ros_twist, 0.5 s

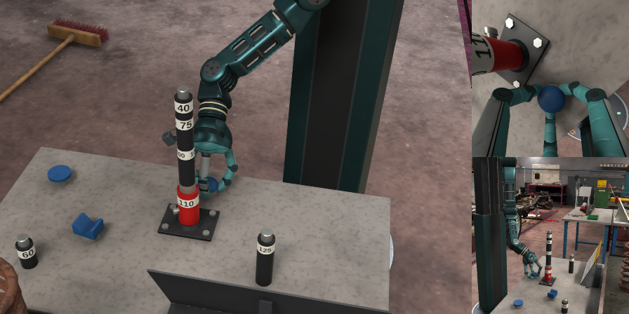R 389 -112 19, 29 10 -95, -90 -30 -31, 33, tips 0 -24 151, 21 12 151, -22 13 151. Base. Camera 1234 384 924, -68 -35 -64, -46 89 2

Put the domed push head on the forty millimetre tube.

twist: {linear: {x: 0.000, y: 0.001, z: 0.047}, angular: {x: 0.00, y: 0.00, z: -0.01}}
gripper: {position: 0.018}
thumb: {thumb_x: 0.000, thumb_y: 0.000, thumb_z: 0.000}
index: {index_x: 0.000, index_y: 0.000, index_z: 0.000}
middle: {middle_x: 0.000, middle_y: 0.000, middle_z: 0.000}
cmd_vel: {linear: {x: 0.000, y: 0.000}, angular: {z: 0.000}}
